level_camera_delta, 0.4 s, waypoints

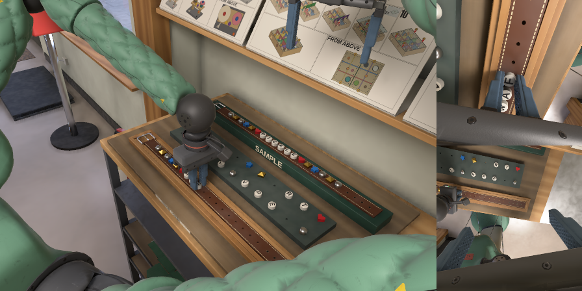R 179 223 572, 0 100 0, 88 0 -47, 110. L -44 634 698, 0 100 0, -79 0 -62, 17. Camera 683, 1 59 80, 100 -1 0

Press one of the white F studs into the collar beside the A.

R500500500500500500500 L500500500499500500516
